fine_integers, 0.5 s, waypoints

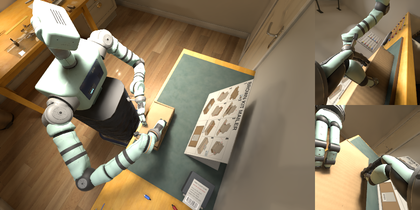R 504 -102 940, 7 25 -97, 31 92 26, 0, tips 12 42 98, 20 42 105, 3 39 104. L 396 -95 914, 39 -50 -77, -32 71 -62, 50, tips 13 -8 104, 18 -71 106, 4 -70 106. Base. Camera 601 -324 1734, -18 38 -91, 96 28 -7
50429,-10208,93992,4994,30410,3994,0,1203,4162,9845,2014,4154,10541,320,3917,10434,39647,-9524,91428,-6444,26508,-8885,5011,1273,-789,10422,1791,-7071,10556,410,-7049,10568,0,0,0

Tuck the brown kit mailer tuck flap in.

50562,-10293,93230,4997,30404,3969,0,889,3673,9963,2178,4470,10610,315,4065,10520,39653,-9491,91481,-6447,26594,-8762,4713,1279,-819,10421,1788,-6995,10487,496,-6364,10486,-3,-5,1
